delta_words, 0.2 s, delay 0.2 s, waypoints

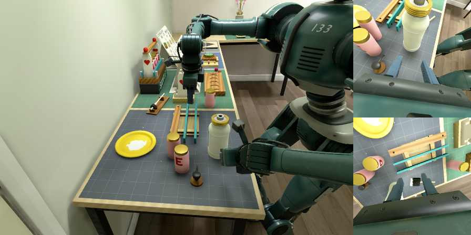R 36 361 703, -1 98 22, 17 -21 96, 47. L 150 465 477, -9 67 74, 100 6 7, 50. Base. Camera 1316, -3 54 84, 100 5 0

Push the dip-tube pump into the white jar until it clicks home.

R left 52 up 2 away 59 tipaway 7 ccw 16 tipright 4 L left 27 up 1 near 18 tipnear 18 cw 3 close 4 B500499500
